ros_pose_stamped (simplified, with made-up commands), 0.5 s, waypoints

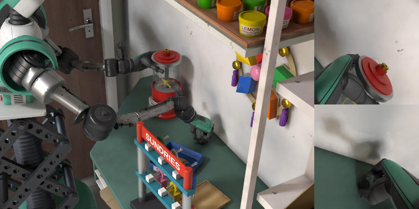R 639 -292 16, 1 1 -100, 98 -20 1, 13, tips 15 26 124, 16 64 125, 7 44 66, -10 41 59, -21 40 54. L 565 -39 234, 85 -51 -15, -52 -86 -2, 96, tips 14 14 122, 20 -112 120, 3 -110 124, -13 -110 120, -29 -104 103. Base. Camera 72 -1568 1147, 24 79 -57, 96 -29 0
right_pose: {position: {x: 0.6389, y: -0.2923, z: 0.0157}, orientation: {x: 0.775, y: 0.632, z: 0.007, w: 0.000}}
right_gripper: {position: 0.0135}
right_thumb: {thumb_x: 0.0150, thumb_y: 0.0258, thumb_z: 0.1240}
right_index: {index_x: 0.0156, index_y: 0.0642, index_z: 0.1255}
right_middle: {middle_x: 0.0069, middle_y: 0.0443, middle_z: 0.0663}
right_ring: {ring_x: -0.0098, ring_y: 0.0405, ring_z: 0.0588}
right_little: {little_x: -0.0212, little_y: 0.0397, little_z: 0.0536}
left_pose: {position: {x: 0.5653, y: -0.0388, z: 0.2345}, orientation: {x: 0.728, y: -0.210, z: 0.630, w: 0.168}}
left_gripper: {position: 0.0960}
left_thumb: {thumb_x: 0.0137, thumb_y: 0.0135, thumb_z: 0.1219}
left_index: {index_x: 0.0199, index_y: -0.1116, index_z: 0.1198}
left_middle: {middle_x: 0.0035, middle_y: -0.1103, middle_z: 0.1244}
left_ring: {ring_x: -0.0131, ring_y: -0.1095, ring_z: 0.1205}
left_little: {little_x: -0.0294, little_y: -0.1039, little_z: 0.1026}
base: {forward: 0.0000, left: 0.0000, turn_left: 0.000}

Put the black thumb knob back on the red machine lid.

right_pose: {position: {x: 0.6384, y: -0.2919, z: 0.0392}, orientation: {x: 0.774, y: 0.634, z: 0.008, w: 0.002}}
right_gripper: {position: 0.0000}
right_thumb: {thumb_x: 0.0160, thumb_y: 0.0398, thumb_z: 0.1210}
right_index: {index_x: 0.0170, index_y: 0.0492, index_z: 0.1214}
right_middle: {middle_x: 0.0069, middle_y: 0.0453, middle_z: 0.0632}
right_ring: {ring_x: -0.0098, ring_y: 0.0416, ring_z: 0.0567}
right_little: {little_x: -0.0213, little_y: 0.0408, little_z: 0.0515}
left_pose: {position: {x: 0.5647, y: -0.0385, z: 0.2323}, orientation: {x: 0.728, y: -0.210, z: 0.631, w: 0.168}}
left_gripper: {position: 0.0946}
left_thumb: {thumb_x: 0.0122, thumb_y: -0.0127, thumb_z: 0.1260}
left_index: {index_x: 0.0202, index_y: -0.1071, index_z: 0.1213}
left_middle: {middle_x: 0.0061, middle_y: -0.0941, middle_z: 0.1256}
left_ring: {ring_x: -0.0125, ring_y: -0.1014, ring_z: 0.1231}
left_little: {little_x: -0.0291, little_y: -0.1010, little_z: 0.1044}
base: {forward: -0.0001, left: -0.0001, turn_left: 0.000}
